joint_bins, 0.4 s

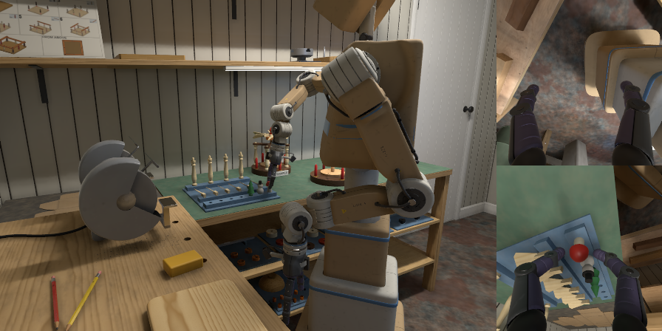R joints 91 37 -125 105 -46 -16 38, 388 -256 844, 19 9 -98, -43 90 0, 45, tips 0 -31 146, 0 30 147. L joints -34 -8 1 114 30 -78 55, 130 290 705, 0 0 -100, 0 -100 0, 126, tips 0 75 146, 0 -74 147. Torso joints 560. Base. Camera -61 1033 1263, 38 -89 -24, -92 -39 -1

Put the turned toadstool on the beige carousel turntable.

128 128 128 128 128 128 128 61 128 135 128 128 122 128 128 128 128 128 128 128 128 255 128 128 128 128 128 128 128 128 128 128
